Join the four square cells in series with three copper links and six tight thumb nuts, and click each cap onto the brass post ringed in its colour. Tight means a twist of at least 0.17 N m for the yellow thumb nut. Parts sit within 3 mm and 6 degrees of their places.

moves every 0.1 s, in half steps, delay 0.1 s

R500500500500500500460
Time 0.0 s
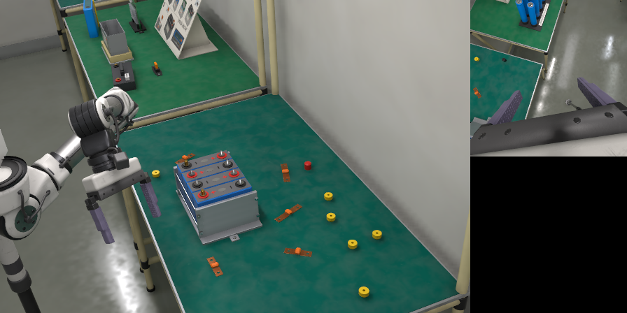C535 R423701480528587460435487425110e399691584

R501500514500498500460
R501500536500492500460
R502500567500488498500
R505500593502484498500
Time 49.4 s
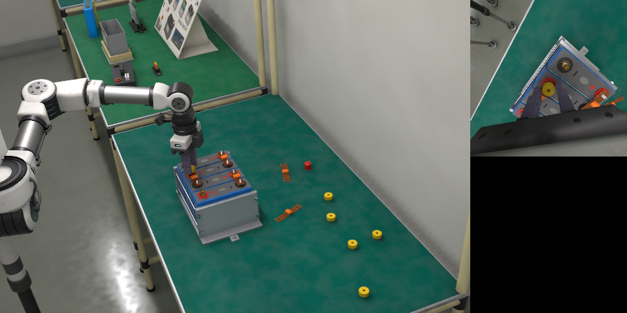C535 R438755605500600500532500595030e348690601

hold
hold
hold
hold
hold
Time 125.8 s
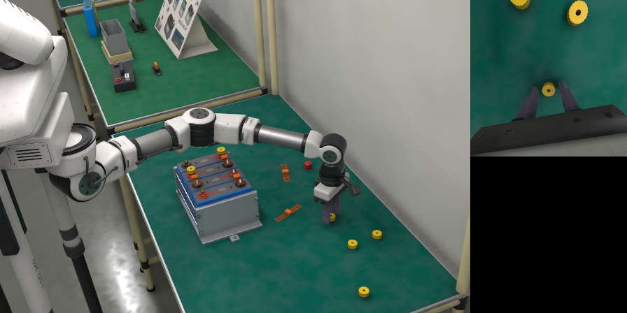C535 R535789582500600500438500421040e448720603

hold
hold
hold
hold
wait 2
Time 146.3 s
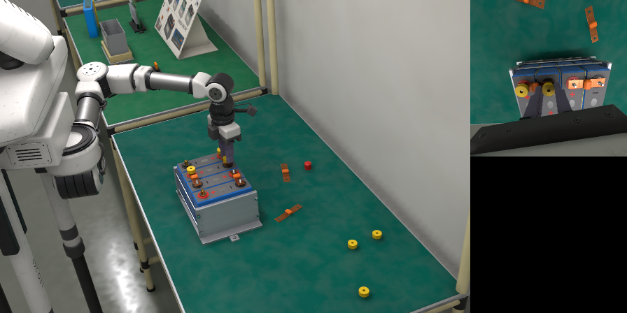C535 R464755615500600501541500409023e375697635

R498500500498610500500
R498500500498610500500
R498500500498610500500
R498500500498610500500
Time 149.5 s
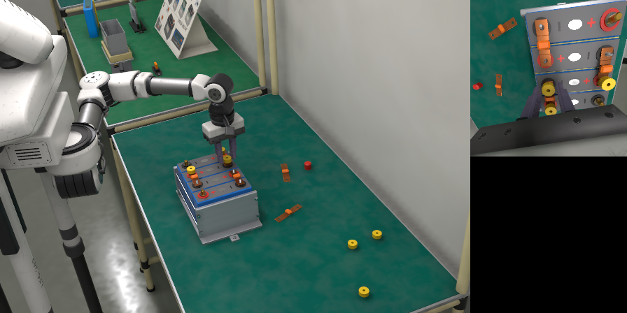C535 R463756615500600500424500435030e376702636

R500500500500390500500
R500500500500390500500
R500500500500390500500e498490498
R500498500500390500500
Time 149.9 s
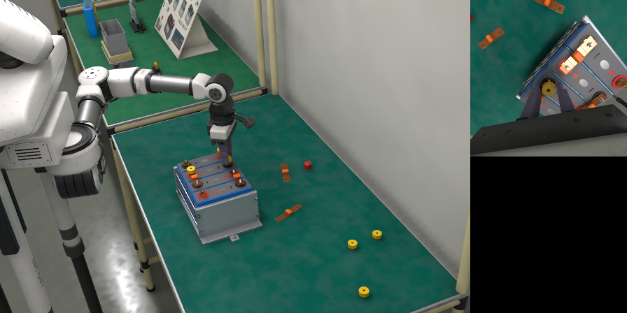C535 R463756615500600500485500401030e376699635

R500498500500390500500
R500500500500390502500
R500502500500390502500
R500500500502390502500
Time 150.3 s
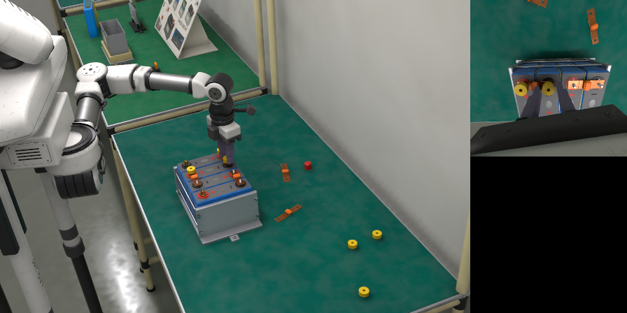C535 R463756615500600499563500422030e375696635

R500500500502390500500
R500500500500390500500
R500500500500390500500e499480494
R500498500500392500500
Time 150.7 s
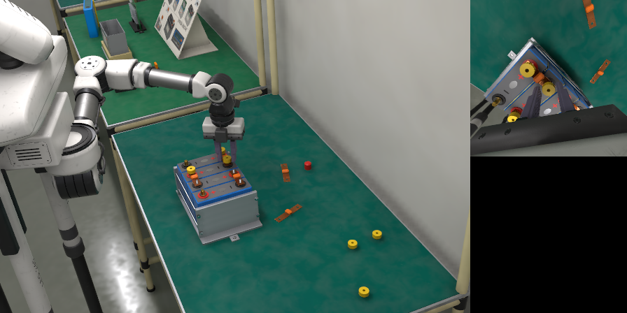C535 R463756615500600500600500503030e375689633

R500500500500392500500
R498500502500390502500
R500500500500396502500e503476493
R500500500500436500500
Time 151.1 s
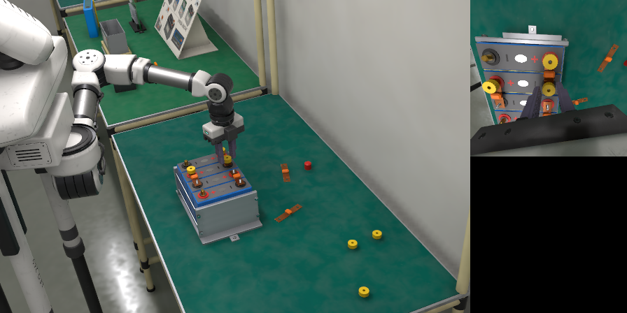C535 R463756615500600500566500575030e376683631

R500500500500478500500
hold
R500500500500500500483
hold
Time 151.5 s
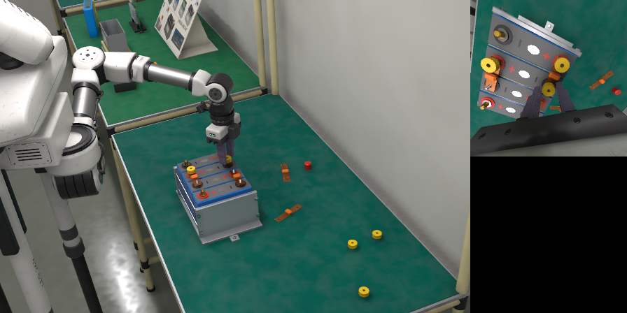C535 R463756615500600500551500586030e376683631

hold
hold
hold
hold
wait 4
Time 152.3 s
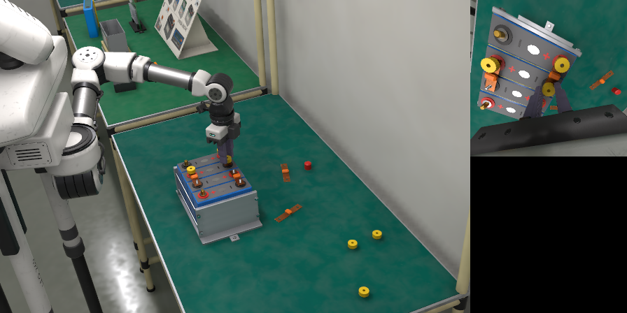C535 R463756615500600500551500586023e376683631

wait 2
R500500500500546500500
R500500500500592500500
R500500500500608500500
R500500500500610498500
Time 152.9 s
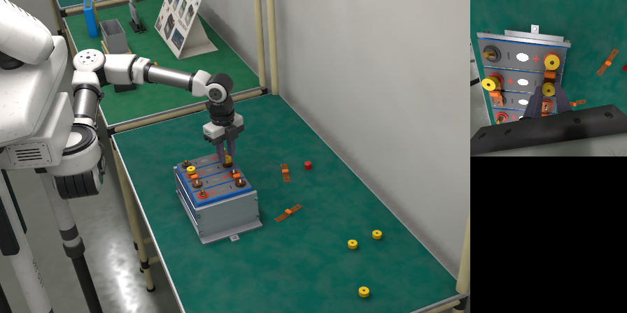C535 R463756615500600500582500557023e375685632

R500500498498610498500
R500500498498610500500e499532508
R500500498500610500500
R500500498500610498500
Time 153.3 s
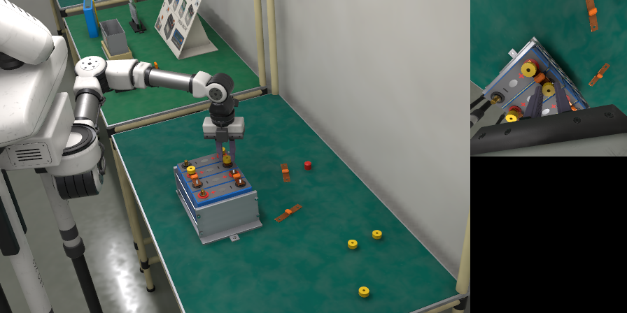C535 R463756615500600500595500468023e375693634

R500500498498610498500
R498500498498610500500
R498500498498610500500
R498500498498610500500
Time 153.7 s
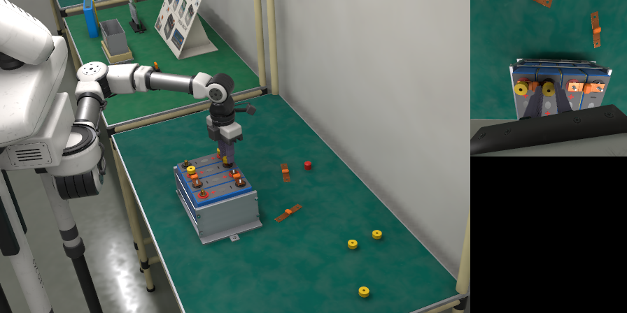C535 R464756615500600500550500414023e376696635

R498500498498610498500
R498500498498610498500
R498500500498610500500
R498500500498610500500
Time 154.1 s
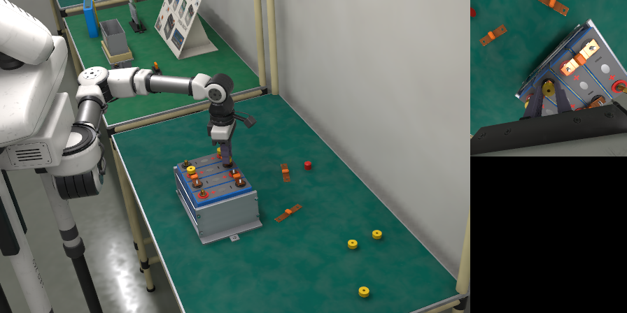C535 R464756615500600500461501408023e376701635

R498500500500610500500e502520502
R498500500500610500500
R498500500500610500500
R500500500500610500500
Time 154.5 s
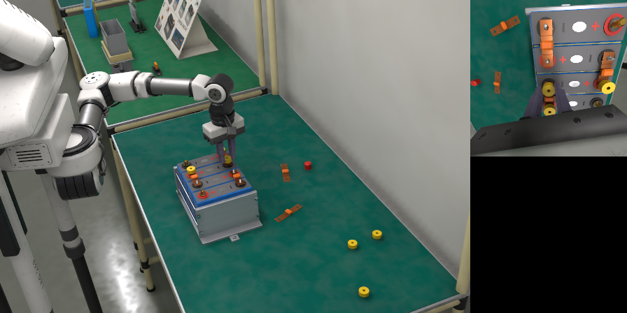C535 R463756615500600500410500456023e376704636

R500500500500610500500
R500500502500610500500
R500500502500612500500
R500500502500612498500
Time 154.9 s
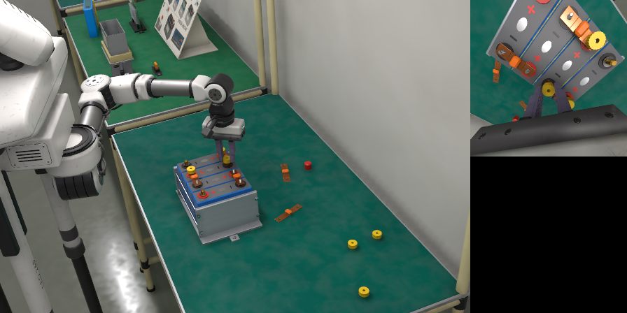C535 R463756615500600500407500536023e376706636

R500500500500610498500
R502500500500610498500
R502500500498610500500
R502500500498602500510
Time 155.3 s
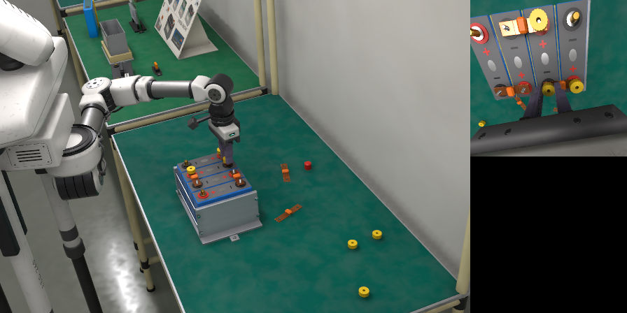C535 R463756615500600500464500593023e376709636

R502500500500564498507
R502500500500524498500
hold
hold
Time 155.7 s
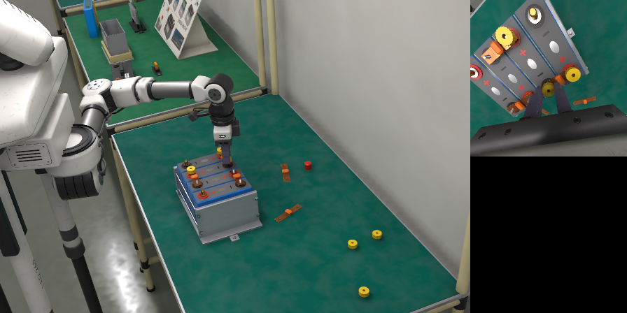C535 R463756615500600500502500600026e376710636

hold
R500500500500492500500
R500500500500454500500
R500500500500412500500e500500500
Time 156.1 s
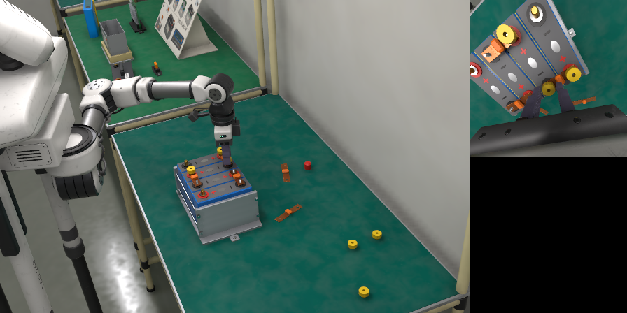C535 R463756615500600500496500600030e377710636

R500500500500394500500
R500500500500392500500
R498500500500390500500
R500500500500390500500
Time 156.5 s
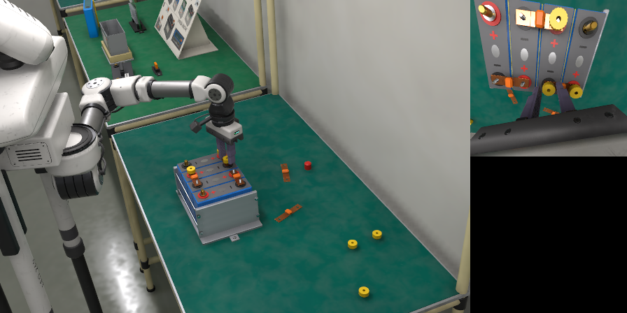C535 R463756615500600500427500568030e376709636

R500500500500390500500
R500500500500390502500
R500500500500390500500
R500500500500390500500
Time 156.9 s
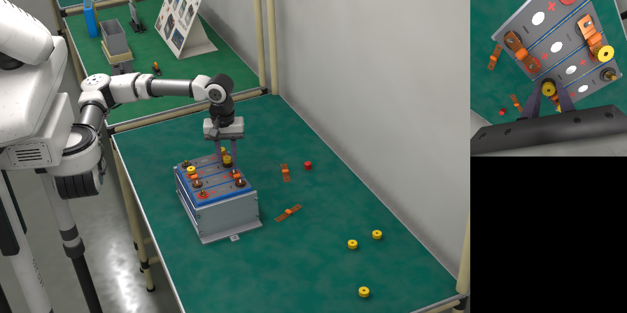C535 R463756615500600501400500492030e376706636

R500500500500390500500
R500500500500390500500e498494500
R500500500500390500500
R500500500500390500500
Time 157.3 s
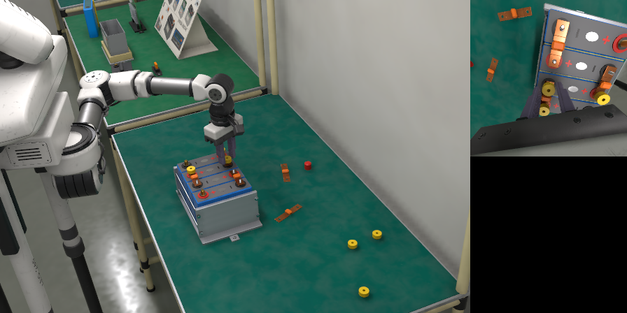C535 R463756615500600500438500422030e376703636

R500500500500390500500
R500500500500390500500
R498500500500390500500
R500500500500390500500
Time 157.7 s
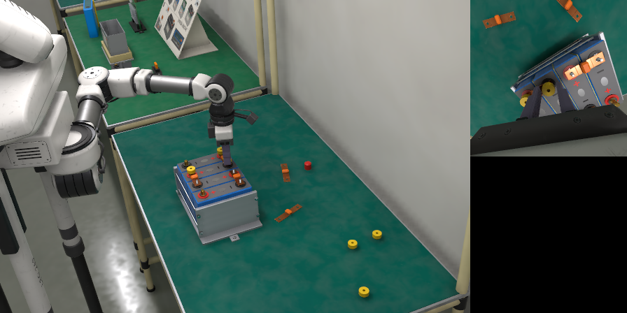C535 R463756615500600500515500401030e376700635

R500500500500390502500
R500500500500390502500
R500500500500390500500
R500498500500390500500
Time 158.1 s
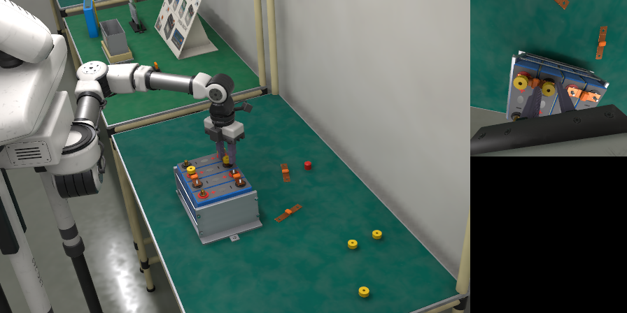C535 R463756615500600500588500453030e375694635

R500500500500390500500
R500500500500390502500
R500500500500390502500e501480494
R500500500500390500500
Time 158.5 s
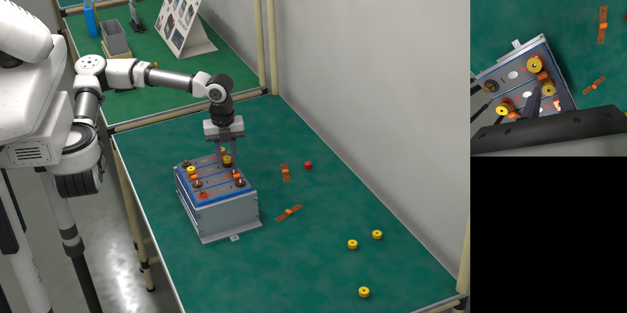C535 R463756615500600500597500523030e375690634

R498500500500390500500
R500498502500398502500
R500500500500436502500
hold
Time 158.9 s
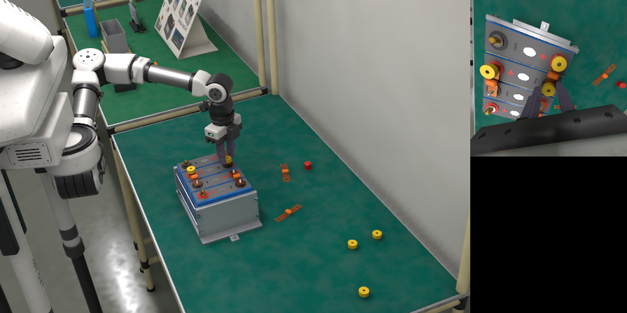C535 R463756615500600500555500584030e376685632

hold
R500498500500500500483
hold
hold
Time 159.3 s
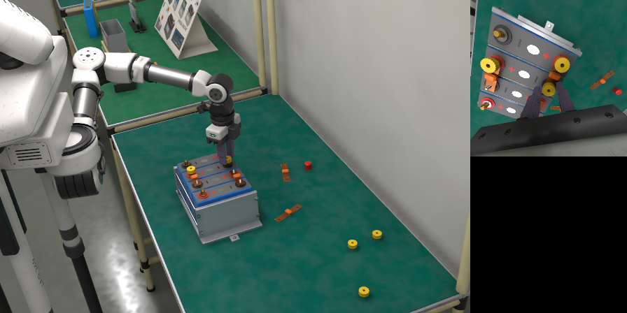C535 R463756615500600500551500586030e376684632

hold
hold
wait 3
R500500500500546498500
R500500500500590498500
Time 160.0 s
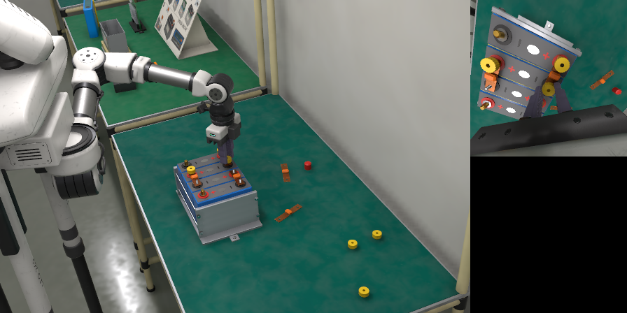C535 R463756615500600500551500586023e376684632

R500500500500606498500e497532509
R500500500500606500500
R500500500500606498500
R500500500500606498500
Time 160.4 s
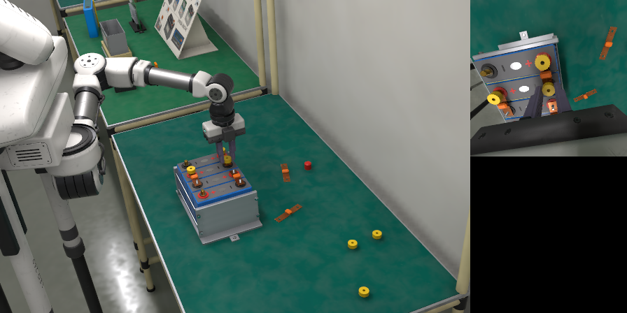C535 R463756615500600500595500530023e376689633

R500500500500606498500
R500500500500606498500
R500502500500608498500e499530506
R500502498498608498500
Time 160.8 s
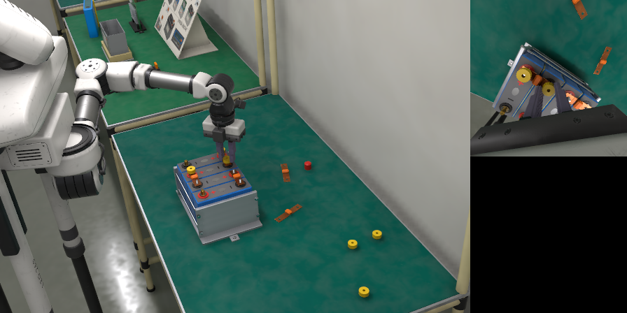C535 R463756615500600500588500453023e375694634

R500502498498606498500
R500502500498606500500
R498502500498606500500
R498502500498606498500
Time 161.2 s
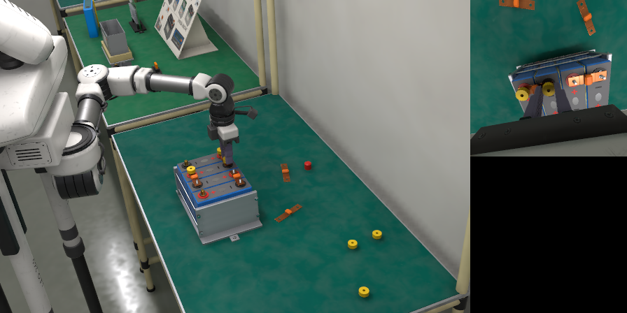C535 R463756615500600500528501404023e376698635

R500502500498608498500
R500502500498608500500
R500502500500606500500
R500502500500606500500
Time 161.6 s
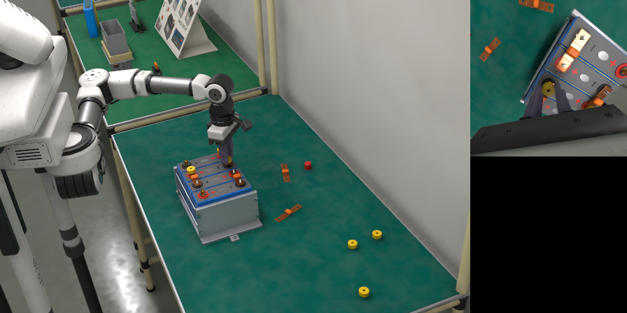C535 R463756615500600500450500413023e376702636

R500502500500608500500e502520502
R500502500500606500500
R500502500500596500500
R500502500500586500500
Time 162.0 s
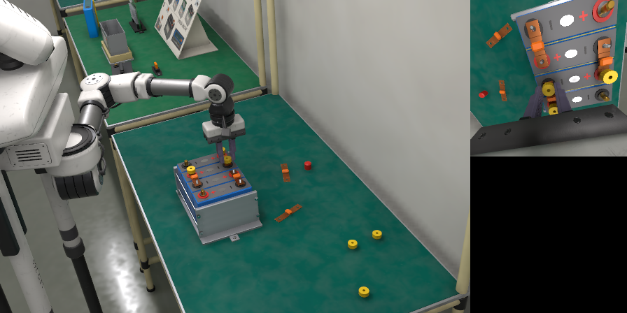C535 R463756615500600501404500473023e376705636

R500502500498572500500
R500500500498558500500
R500500500500542500500
R500500500500528500500
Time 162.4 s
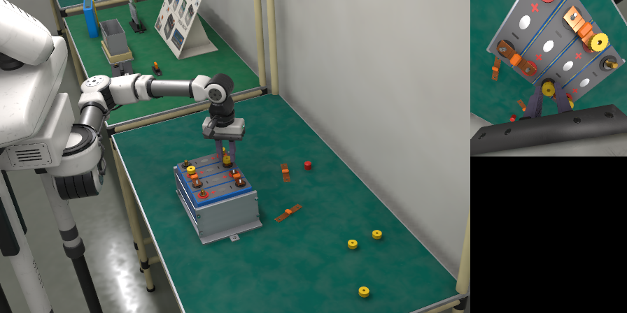C535 R463756615500600500404500526024e376707636

R500500498500516500500
R500500500500508500500
hold
hold
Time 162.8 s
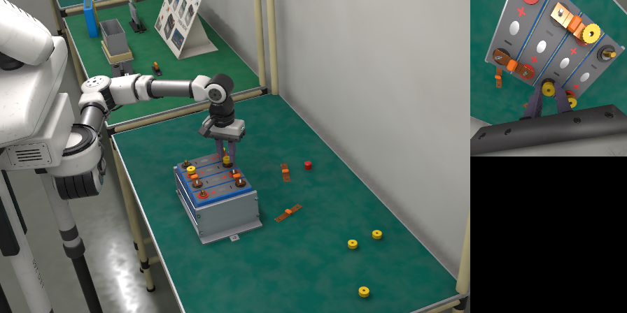C535 R463756615500600500408500538024e376707636

R500500500500512500500
R500500500500520500500
R500500500500524500500
R500500500500522500500
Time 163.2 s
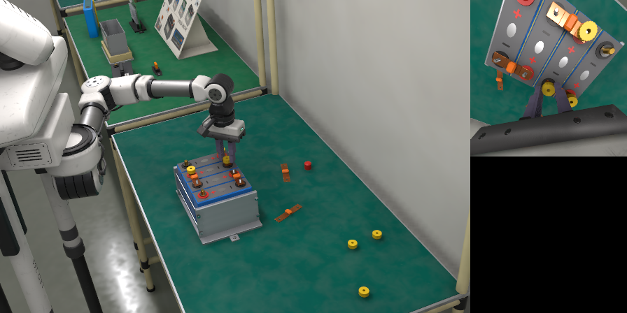C535 R463756615500600500410500544024e376708636

hold
hold
hold
R500500500500502500510
R500500500500502500506
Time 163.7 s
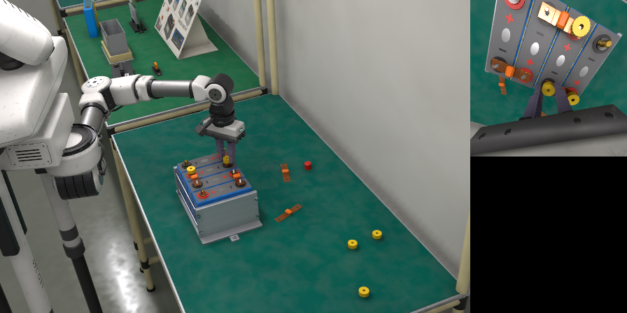C535 R463756615500600500415500552024e376708636

hold
hold
hold
hold
hold
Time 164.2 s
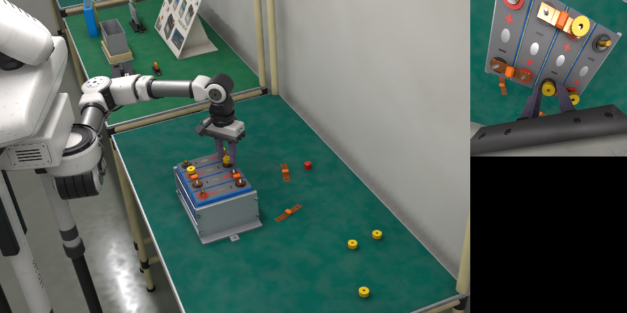C535 R463756615500600500415500553030e376708636

hold
R500490500
R503480495500498500510
R520478474500490500500
R540480450500478500500
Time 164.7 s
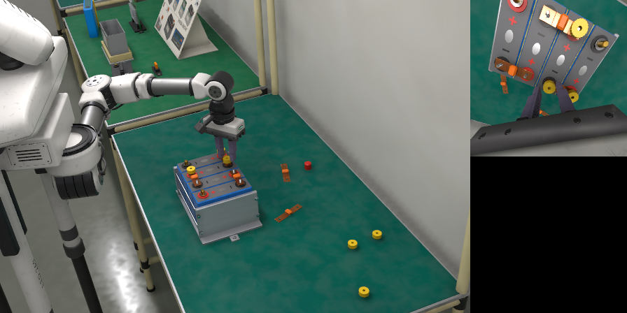C535 R464753614500600500414500552030e377707636

R555480431500470500500
R563480419500464500500
R568488414502462500500
R568500414500462500500
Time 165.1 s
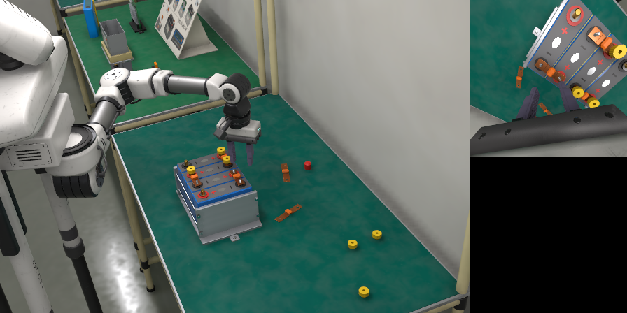C535 R476749598500600500405500530040e391702635

R566516415500462500500
R566526417500462500500
R566532417500464500500
R564534417500464500500
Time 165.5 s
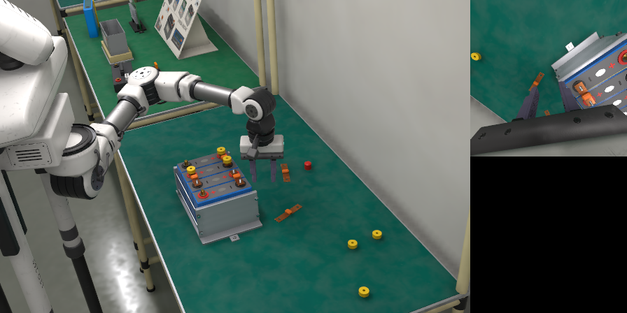C535 R493754578499600500400499499040e417700626

R564534417500462498500
R565534419502462498500
R566534417500464498500
R566534417500464500500
